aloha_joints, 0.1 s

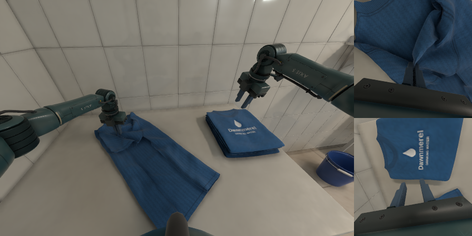R joints 94 40 -80 66 -94 89 98, 618 -287 1024, 24 8 -97, -92 -30 -25, 34. L joints 83 33 -92 51 -92 80 -165, 614 308 850, 4 2 -100, -7 -100 -2, 3. Torso joints 359. Base. Head 0 36. Camera 117 0 1302, 81 0 -59, 0 -100 0
[1.452, 0.576, -1.611, 0.899, -1.612, 1.398, -2.882, 0.03, 1.648, 0.703, -1.388, 1.160, -1.645, 1.558, 1.706, 0.31, 0.359, 0.000, 0.000, 0.000, 0.001, 0.629]

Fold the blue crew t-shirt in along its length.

[1.451, 0.586, -1.609, 0.901, -1.614, 1.389, -2.908, 0.04, 1.648, 0.703, -1.388, 1.160, -1.645, 1.558, 1.706, 0.31, 0.359, 0.000, 0.000, -0.001, 0.003, 0.629]
